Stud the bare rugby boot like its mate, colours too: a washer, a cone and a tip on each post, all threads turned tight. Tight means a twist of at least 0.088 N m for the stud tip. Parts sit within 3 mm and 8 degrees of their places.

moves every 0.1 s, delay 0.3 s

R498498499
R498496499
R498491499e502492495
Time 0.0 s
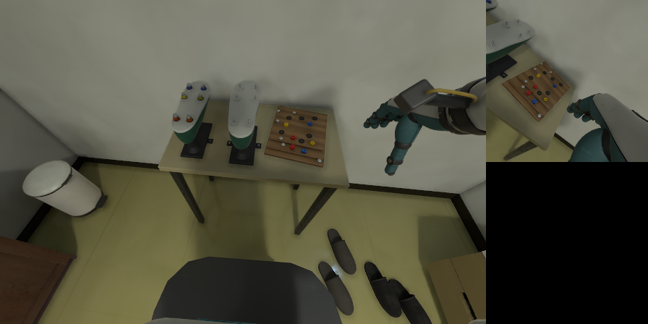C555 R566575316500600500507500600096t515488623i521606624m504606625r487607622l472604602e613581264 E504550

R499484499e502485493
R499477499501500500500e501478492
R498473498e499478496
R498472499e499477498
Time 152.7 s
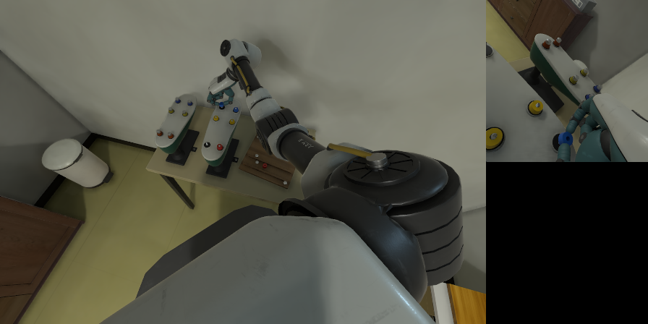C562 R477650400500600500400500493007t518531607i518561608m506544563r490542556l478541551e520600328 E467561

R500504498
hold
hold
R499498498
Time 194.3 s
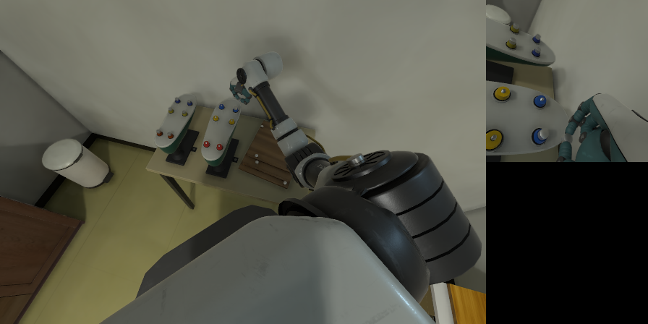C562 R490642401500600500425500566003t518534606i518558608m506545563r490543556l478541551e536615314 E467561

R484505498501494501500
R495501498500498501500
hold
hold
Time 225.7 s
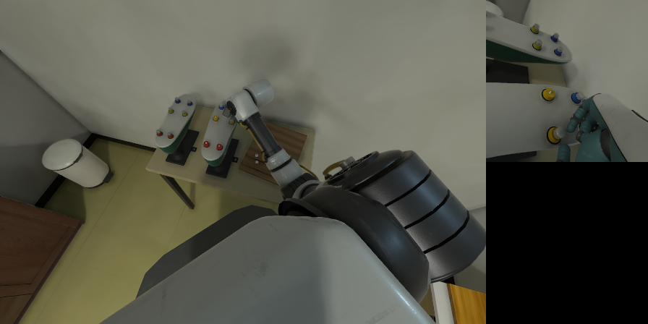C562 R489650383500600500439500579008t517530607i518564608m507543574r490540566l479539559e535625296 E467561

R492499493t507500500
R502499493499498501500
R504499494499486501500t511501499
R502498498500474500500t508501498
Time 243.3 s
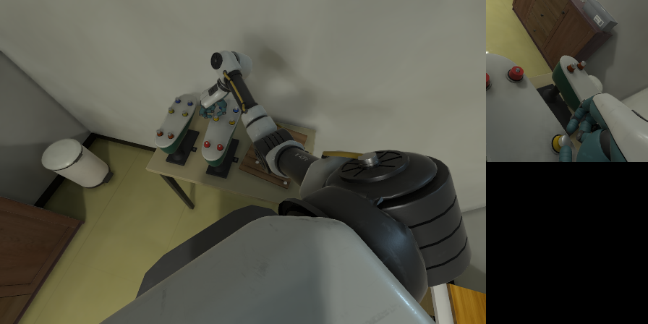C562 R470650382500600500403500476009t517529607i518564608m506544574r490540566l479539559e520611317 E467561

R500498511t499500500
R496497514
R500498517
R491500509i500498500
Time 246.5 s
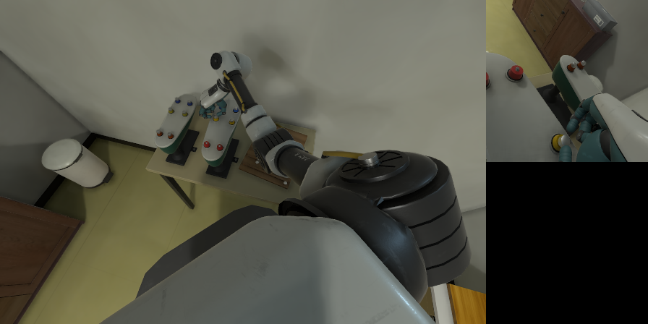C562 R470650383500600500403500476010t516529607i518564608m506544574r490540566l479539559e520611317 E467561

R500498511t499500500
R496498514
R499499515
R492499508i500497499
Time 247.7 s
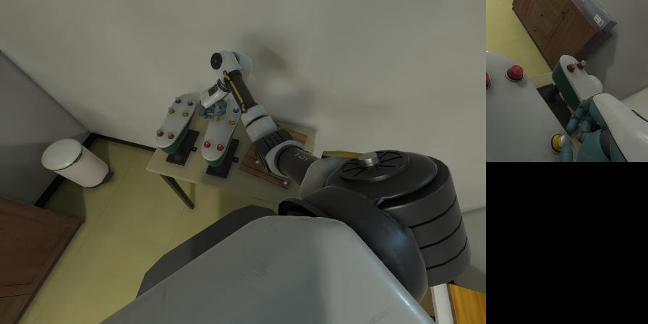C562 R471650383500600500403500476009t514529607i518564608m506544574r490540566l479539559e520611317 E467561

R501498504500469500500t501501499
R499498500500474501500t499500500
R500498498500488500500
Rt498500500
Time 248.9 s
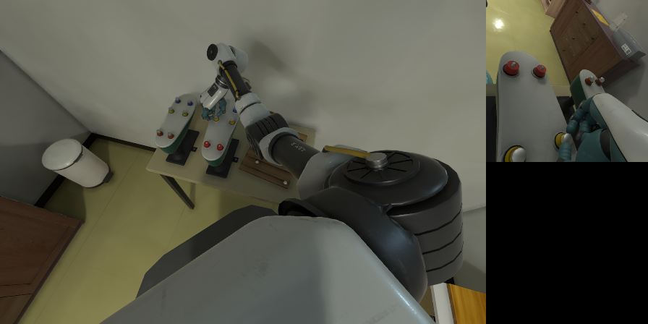C562 R471650384500600500414500450004t517533607i518560608m506544574r490540566l479539559e516603324 E467561

R501499499500544500500t503520488i504483488m500500497r500500497l501500497
R501499499501543500500t503521488i504481487m500500497r500500497
R501498499501543500500t504522487i505479486m500500497r500500497l501501497
R501499499500543500500m500500497r500500497
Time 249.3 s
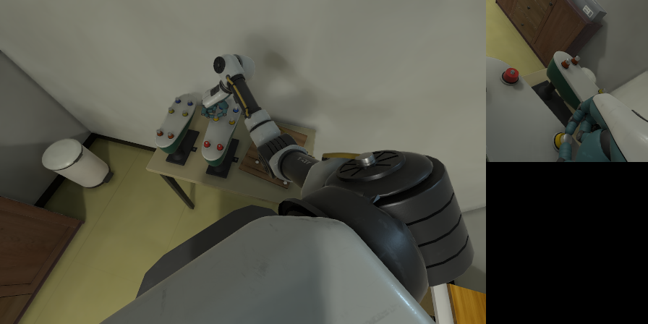C562 R472650384500600499400500510002t517534606i518559608m506544572r490540564l479539557e524616313 E467561

R501499499500543500500m500500497r500500497l500500498
R501499499500543499500i505479485m500500497r500500497l500500498
R501499499500544499500
R502499499500541499500m500500497r500501497l500501498
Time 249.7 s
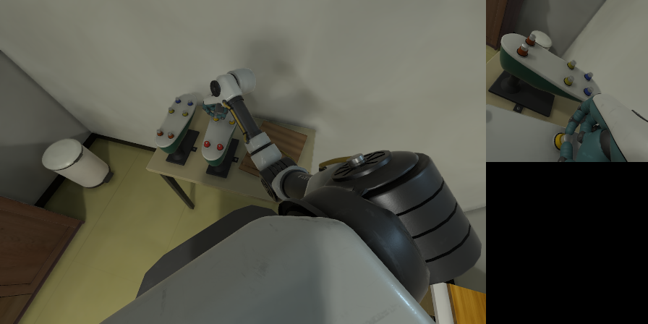C562 R472650385499600500423500563002t516534606i518559608m506544568r490540561l479540554e522623301 E467561

R501499498500527500500
Rt507522486m500500497
Rm500501498r499501499l500501499
R502499499500501499500
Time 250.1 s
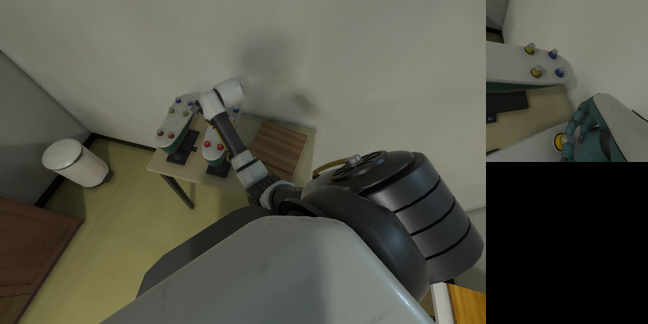C562 R473650385499600500464500593002t514534606i518558608m506544565r491541557l479541552e513624292 E467561

hold
Rt508522486r500502499
hold
Rt504512494i502488493r500501500
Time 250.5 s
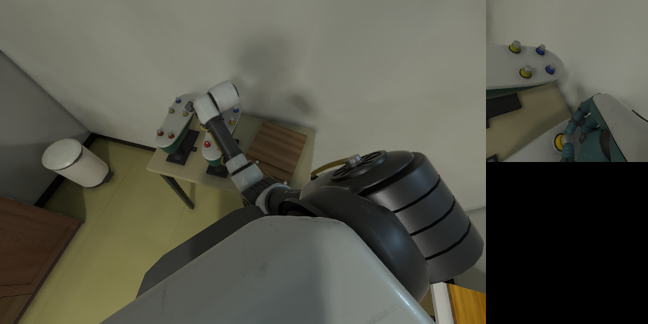C562 R473650384500600500466500594002t513534606i518558608m506545563r490542556l478542551e512624292 E467561

Rt499500500i500499500r500499500
Rt500498500i500502500
Rt501495501i500504500r500499500
Rt501493501i499508499m500499503r500499502l500499501
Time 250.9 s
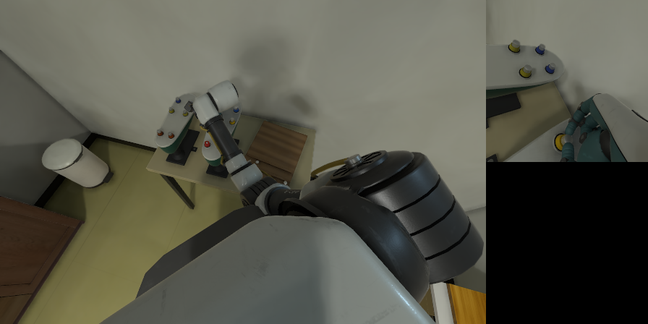C562 R473650385500600500466500594002t513534606i518558608m506545563r490543556l478542551e512624292 E467561

R499498498t503496500i499507499m500499507r500499506l501497503
Ri499503499m500498507l501498505
Rt503500499m500500506l500499503
R499492499i500499500m500500505r500500502l500500502
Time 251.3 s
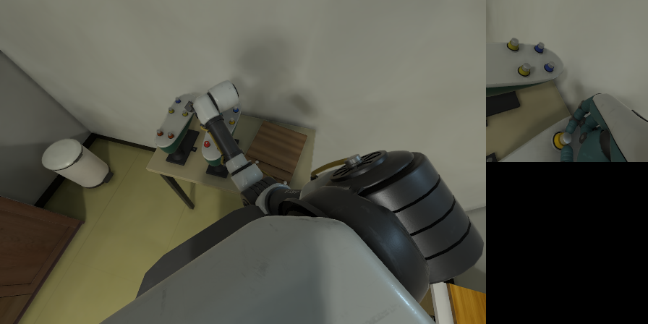C562 R473650384500600500467500594012t514528607i517566608m506544566r490541559l478540552e512624292 E467561

R500482499r500500502l500500502
R500475499r500500502
R500475499r500500502l500500502
R499482499r500500502
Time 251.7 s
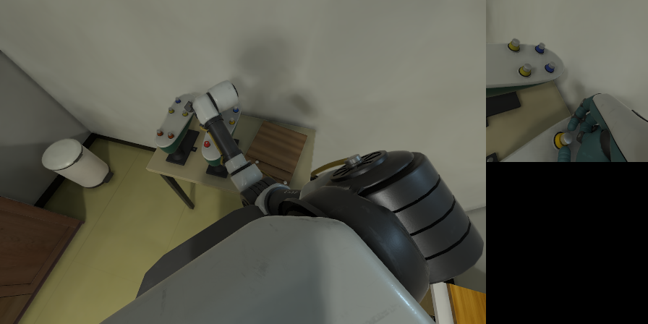C562 R473647384500600500466500594012t517528606i517566608m506543573r490541563l478539556e511624292 E467561

Rl501500502
hold
R500498499
hold
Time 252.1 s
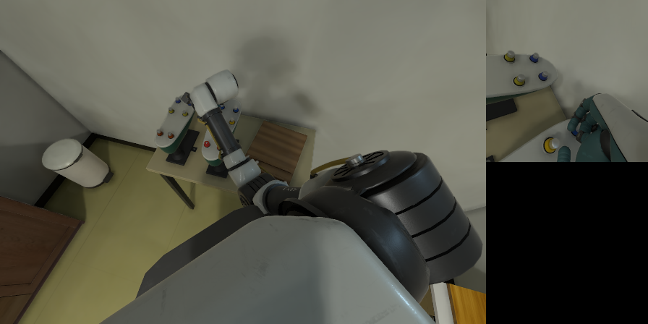C562 R473641384500600500466500594012t517528606i517566608m506543574r490541565l478539558e510622294 E467561

B500501500
B496506500
B490515500
B483525500
B478533500
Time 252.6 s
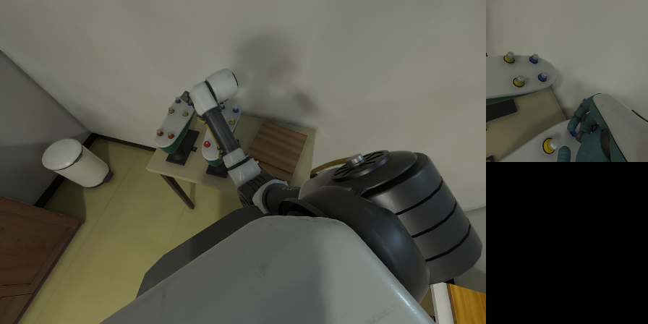C562 R473641384500600500466500594012t517528606i517566608m506543574r490541566l479539559e509622293 E467561

B474538500
B473540500
B475537501
B479531501
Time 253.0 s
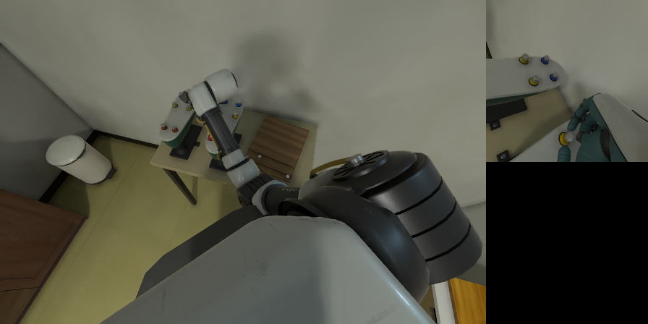C562 R472641383500600500466500594012t517528606i517566608m506543574r490541566l479539559e507623290 E467561

B484524500
B491514500
hold
hold
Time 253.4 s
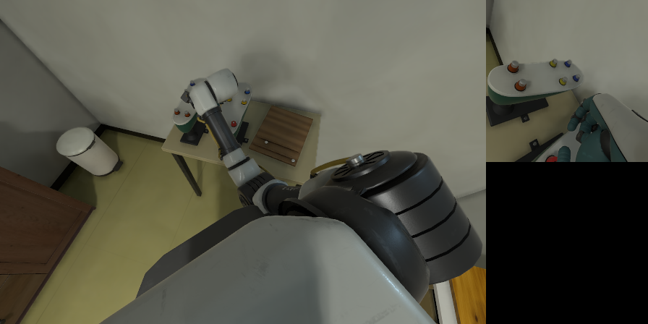C562 R473640385500600500466500594012t517528606i517566608m506543574r490541566l479539559e511623296 E467561

hold
hold
hold
hold
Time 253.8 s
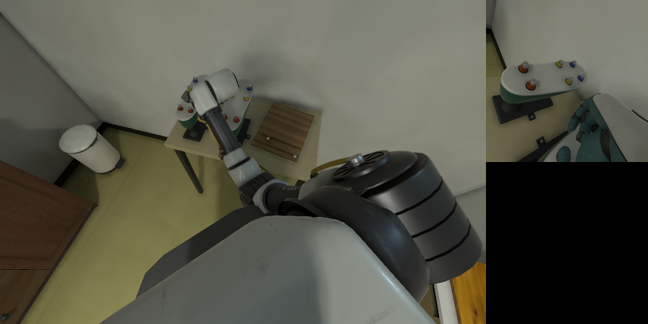C562 R473641384500600500466500594012t517528606i517566608m506543574r490541566l479539559e510622294 E467561

R512497499500498500500
R527498502500496500500
R543497504500493500500
R550497503500489500500
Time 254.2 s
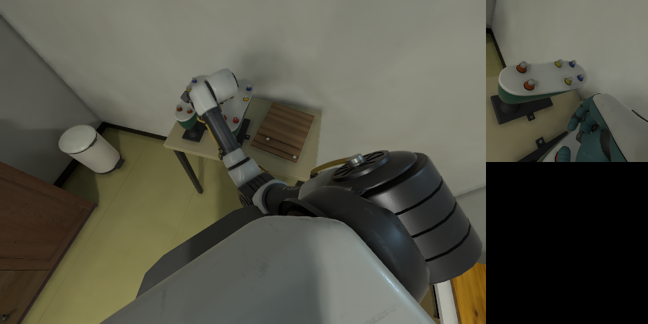C562 R473641384500600500466500594012t517528606i517566608m506543574r490541566l479539559e511623295 E467561

R554497503500486500500
R554500502500485500500
R552507502500486500500
R547518502500486500500
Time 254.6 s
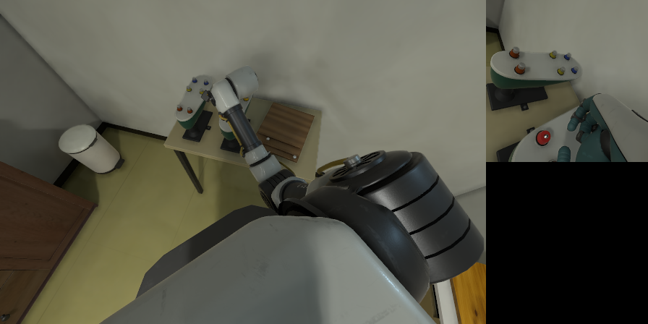C562 R490640386500600500456500590012t517528606i517566608m506543574r490541566l479539559e535624299 E467561

R540530502500486500500
R532540502500486501500
R525547501500486501500
R520550501500486500500
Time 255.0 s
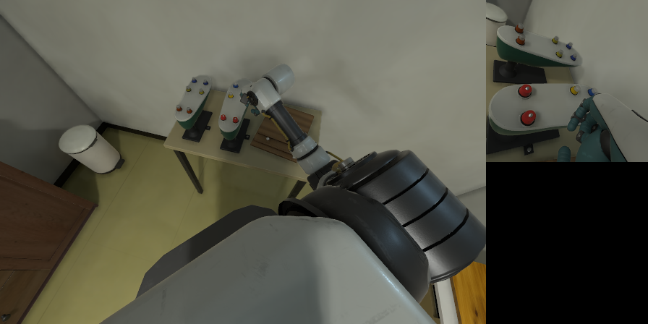C562 R511647388501600500437500577012t517528606i517566608m506543574r490541566l479539559e564616301 E467561

R518551501500486500500
R516552501501486500500
R515549501501486500500
R514547501501486500500
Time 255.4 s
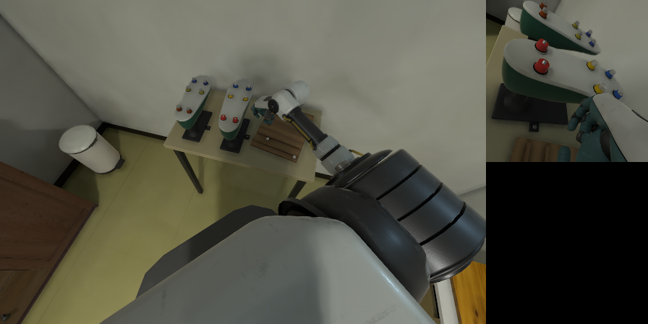C562 R520665388500600500424500565012t517528606i517566608m506543574r490541566l479539559e569614300 E467561

R511539500500488500500
R507529500500491500500
R502515499500494499500
R500504499
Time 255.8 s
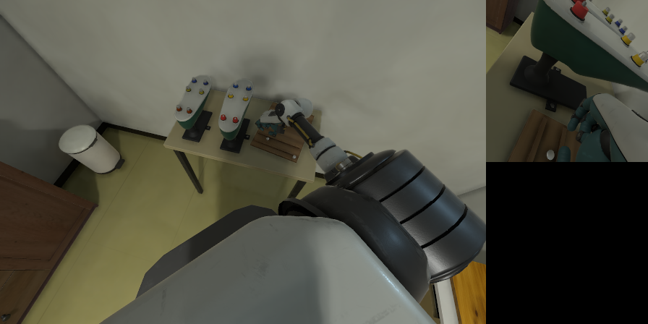C562 R526685389499600500413500550012t517528606i517566608m506543574r490541566l479539559e563615304 E467561

hold
hold
hold
hold
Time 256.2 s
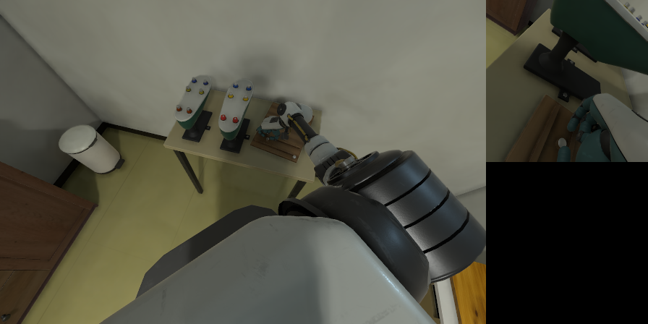C562 R527691389500600500410500544012t517528606i517566608m506543574r490541566l479539559e560615306 E467561

hold
R499498500
hold
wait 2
R499502499
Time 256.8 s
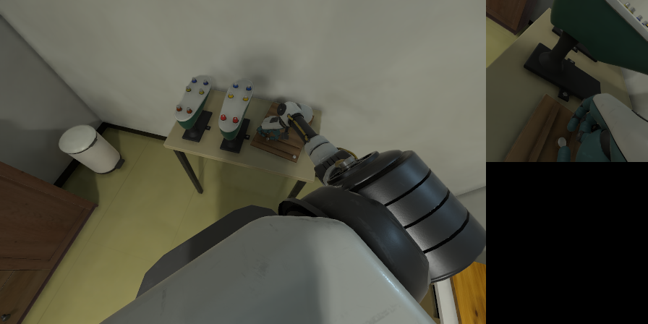C562 R527691389500600500410500544012t517528606i517566608m506543574r490541566l479539559e560615307 E467561

R500506499
R500507499
R500506499
R499505499
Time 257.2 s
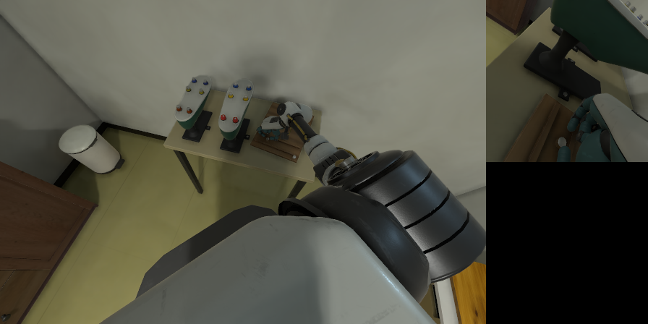C562 R527692389500600500410500544012t517528606i517566608m506543574r490541566l479539559e559615307 E467561

R499503499
R499501499
hold
hold
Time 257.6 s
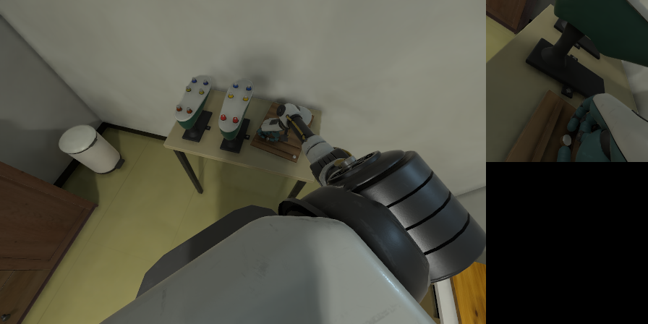C562 R527695389500600500410500544012t517528606i517566608m506543574r490541566l479539559e557615308 E467561

hold
Rt500505500i500495500
R500498500
Ri500495500
Ri501495500
Ri501495500
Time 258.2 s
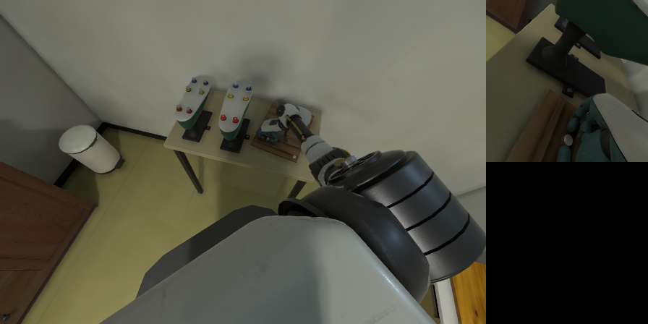C562 R527695389500600500410500544008t517530606i518564608m506543574r490541566l479539559e557615308 E467561

Rt500499500i500499500
Rt501500499i500499499
Rt501503498i500497498m500500497r500500497l500500498
Rt501505497i501495497
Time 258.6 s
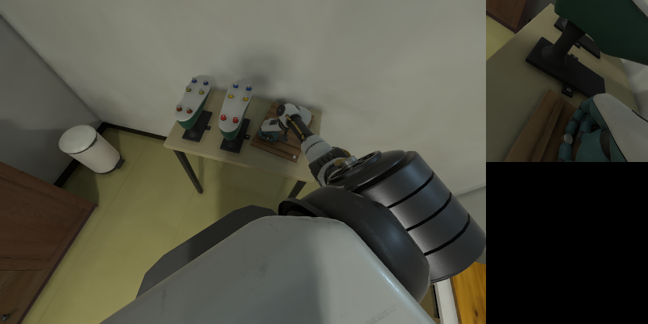C562 R528695390500600500410500544004t517532606i519559608m506543574r490541566l479539559e556615308 E467561

Rt500504498m500500497r500500497l501500497
Rt500505498i501494497m500500497r500500497
Ri501494498m500500497l501501498
Rm500500497r500500497l500500498
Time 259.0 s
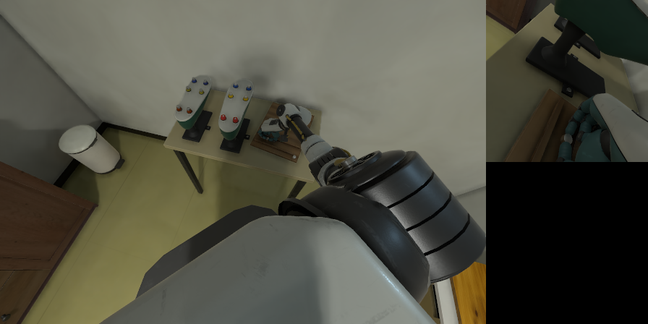C562 R528695390500600500410500544002t518533605i518559607m506543571r490541563l479539557e557615308 E467561

Rm500500497l500500498
Rm500500497r500500497l500500498
hold
Rm500501498r500501498l500501498
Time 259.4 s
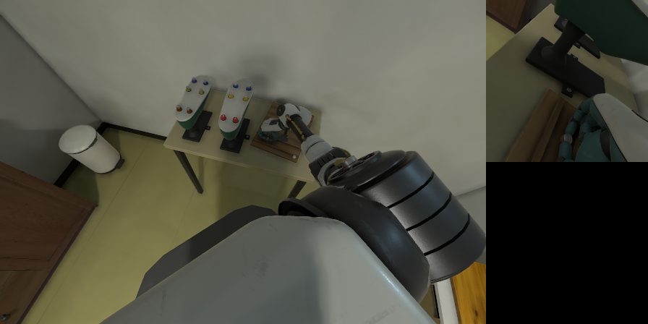C562 R528695390500600500410500544002t518534606i518558608m506543567r490541560l479539555e557615308 E467561

hold
hold
R499491499501499500500m500501499r499501499l500501499
R498481499501496500500
R496467499500491500500
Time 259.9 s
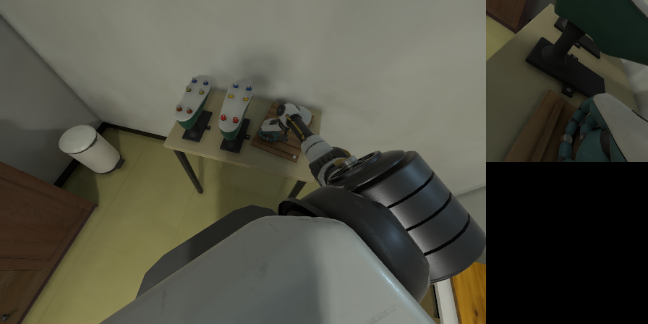C562 R528695390500600500410500544003t518534606i518558608m506544564r490541557l479540552e557615308 E467561

R492457498500486500500
R488449498500484500500
R485445497500483500500
R483442498499483500500
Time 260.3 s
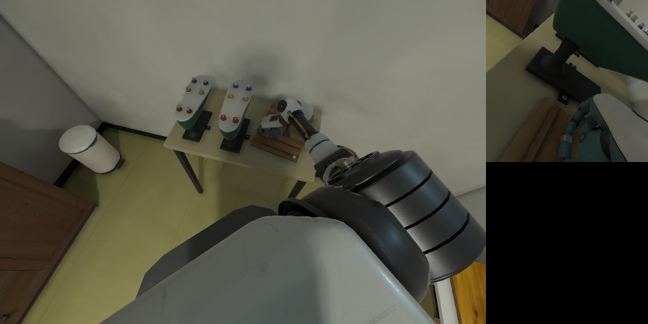C562 R525682389500600501405500531003t518534606i518558608m506545563r490542556l478541551e561613308 E467561

R482441498499483500500
R480443497499483500500
R477444497500483501500
R468451496500484501500
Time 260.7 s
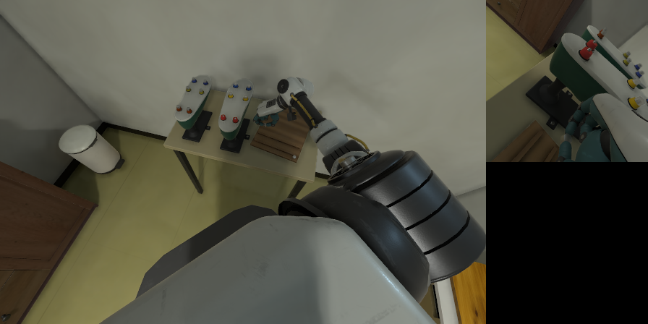C562 R519660389500600501400500508003t518534606i518558608m506545563r490542556l478541551e565609312 E467561

R459460495500484500500
R449474494499483500500
R445486494499483500500
R442496494500483500500
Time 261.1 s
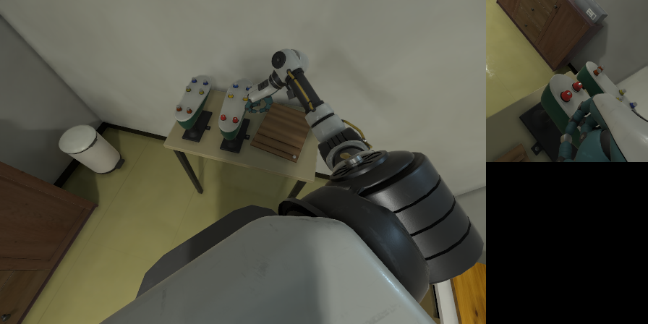C562 R506642387500600501401500485003t518534606i518558608m506545563r490542556l478541551e557607319 E467561

R446501495500484499500
R456506495500486499500
R469507496500489500500
R485505496
